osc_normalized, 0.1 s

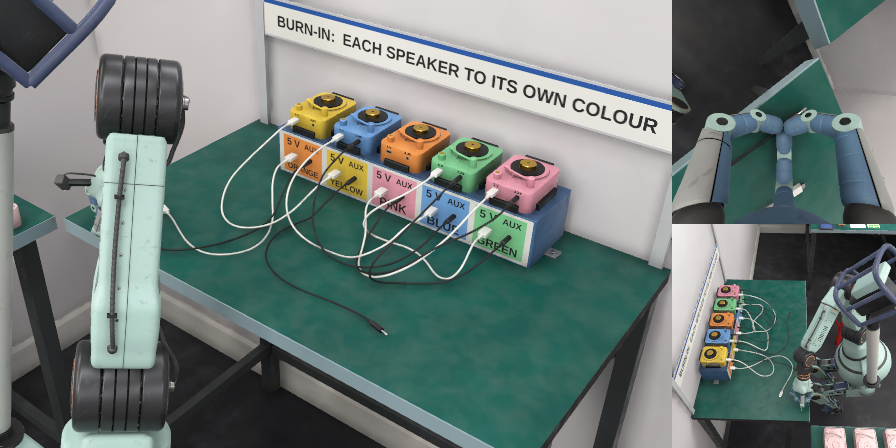R 281 392 4, 1 45 -90, 89 41 21, 4, tips 0 -10 132, 8 4 130, -9 6 132. Base. Camera -481 -704 828, 67 50 -54, 60 -80 1

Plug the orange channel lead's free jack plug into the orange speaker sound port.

[0.000, 0.000, 0.000, 0.000, 0.000, 0.000, 1.00, 0.000, 0.009, -0.005, 0.000, 0.000, 0.000, 0.006, -0.002, -0.004, 0.000, 0.000, 0.000]
